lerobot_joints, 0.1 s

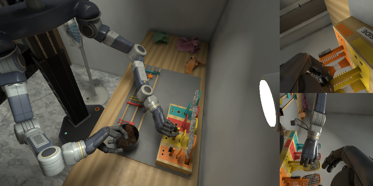R joints 28 47 -29 73 94 -74 -116, 625 -96 252, 72 51 -47, -37 86 35, 34, tips 15 22 124, 23 71 125, 6 71 125, -10 41 66, -21 39 60. L joints 32 58 -83 70 -13 -22 -7, 740 138 158, 89 37 -26, -38 93 0, 6, tips 15 -36 125, 22 -57 126, 4 -57 125, -10 -40 66, -22 -39 60. Torso joints 581. Base. Camera 815 -242 850, -40 49 -78, 75 66 4
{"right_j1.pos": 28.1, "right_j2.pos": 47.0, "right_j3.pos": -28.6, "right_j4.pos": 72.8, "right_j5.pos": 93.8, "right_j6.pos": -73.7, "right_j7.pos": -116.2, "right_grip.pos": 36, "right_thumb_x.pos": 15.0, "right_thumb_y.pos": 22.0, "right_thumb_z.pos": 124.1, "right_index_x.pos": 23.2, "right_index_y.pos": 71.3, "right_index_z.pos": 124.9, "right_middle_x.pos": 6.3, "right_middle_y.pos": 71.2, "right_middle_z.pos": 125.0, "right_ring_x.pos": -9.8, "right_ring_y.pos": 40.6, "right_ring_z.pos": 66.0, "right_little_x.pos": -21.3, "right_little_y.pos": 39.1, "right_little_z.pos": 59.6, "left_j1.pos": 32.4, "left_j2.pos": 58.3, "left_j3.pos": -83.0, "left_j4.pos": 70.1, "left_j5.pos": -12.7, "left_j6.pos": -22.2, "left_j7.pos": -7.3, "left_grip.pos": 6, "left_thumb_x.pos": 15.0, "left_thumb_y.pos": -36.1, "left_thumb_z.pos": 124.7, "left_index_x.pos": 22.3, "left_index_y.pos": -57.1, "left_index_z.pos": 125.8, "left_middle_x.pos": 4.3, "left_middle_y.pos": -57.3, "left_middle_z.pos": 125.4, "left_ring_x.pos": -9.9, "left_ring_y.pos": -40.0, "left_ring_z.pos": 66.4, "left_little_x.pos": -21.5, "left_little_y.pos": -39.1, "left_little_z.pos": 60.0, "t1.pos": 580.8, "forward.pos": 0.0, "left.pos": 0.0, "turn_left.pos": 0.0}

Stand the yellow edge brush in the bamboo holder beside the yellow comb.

{"right_j1.pos": 28.1, "right_j2.pos": 47.0, "right_j3.pos": -28.6, "right_j4.pos": 72.8, "right_j5.pos": 93.8, "right_j6.pos": -73.7, "right_j7.pos": -116.2, "right_grip.pos": 36, "right_thumb_x.pos": 14.9, "right_thumb_y.pos": 22.2, "right_thumb_z.pos": 123.9, "right_index_x.pos": 23.2, "right_index_y.pos": 71.3, "right_index_z.pos": 124.9, "right_middle_x.pos": 6.3, "right_middle_y.pos": 71.2, "right_middle_z.pos": 125.1, "right_ring_x.pos": -9.9, "right_ring_y.pos": 40.8, "right_ring_z.pos": 65.4, "right_little_x.pos": -21.2, "right_little_y.pos": 39.3, "right_little_z.pos": 60.1, "left_j1.pos": 32.1, "left_j2.pos": 57.3, "left_j3.pos": -82.4, "left_j4.pos": 69.3, "left_j5.pos": -14.0, "left_j6.pos": -21.7, "left_j7.pos": -7.1, "left_grip.pos": 0, "left_thumb_x.pos": 15.4, "left_thumb_y.pos": -51.2, "left_thumb_z.pos": 119.6, "left_index_x.pos": 21.3, "left_index_y.pos": -48.2, "left_index_z.pos": 122.8, "left_middle_x.pos": 3.9, "left_middle_y.pos": -51.4, "left_middle_z.pos": 122.4, "left_ring_x.pos": -9.9, "left_ring_y.pos": -40.0, "left_ring_z.pos": 66.5, "left_little_x.pos": -21.3, "left_little_y.pos": -39.1, "left_little_z.pos": 60.1, "t1.pos": 580.8, "forward.pos": 0.0, "left.pos": 0.0, "turn_left.pos": 0.0}
